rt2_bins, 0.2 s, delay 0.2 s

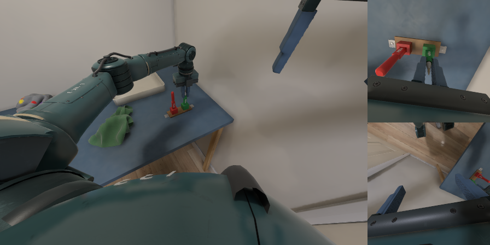R 337 -103 440, 0 0 -100, 0 100 0, 110. L 622 208 103, 0 1 -100, 68 -73 -1, 13. Base. Head 20 50. Camera 102 26 535, 60 22 -77, 34 -94 0

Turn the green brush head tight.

0 128 128 128 128 128 128 0 128 128 128 128 128 128 194 128 128 128 128 128
